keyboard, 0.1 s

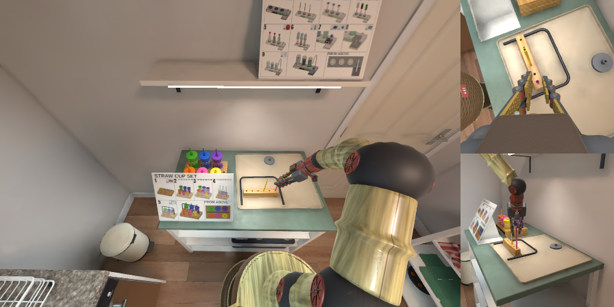R 284 763 467, -43 89 14, 33 1 94, 22. Base. Camera 916, 0 74 67, 100 0 0

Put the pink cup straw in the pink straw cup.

> x22
